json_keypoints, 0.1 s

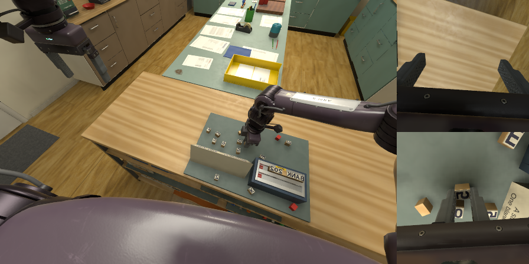R 515 -145 38, 0 0 -100, -100 -7 0, 21. L 433 398 397, 0 0 -100, 0 100 0, 110. Base. Camera 126 15 661, 54 10 -83, 19 -98 0
{"right": {"points": [515.2, -145.0, 158.4, 535.2, -143.7, 38.4, 494.6, -146.4, 38.5]}, "left": {"points": [432.9, 398.8, 516.6, 432.7, 463.5, 396.4, 432.6, 333.5, 396.7]}, "base": [0.0, 0.0, 0.000]}

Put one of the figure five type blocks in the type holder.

{"right": {"points": [513.6, -145.7, 164.7, 529.2, -144.7, 44.7, 497.5, -146.8, 44.8]}, "left": {"points": [432.6, 398.6, 516.7, 432.5, 463.4, 396.6, 432.4, 333.4, 396.8]}, "base": [0.0, -0.1, 0.000]}
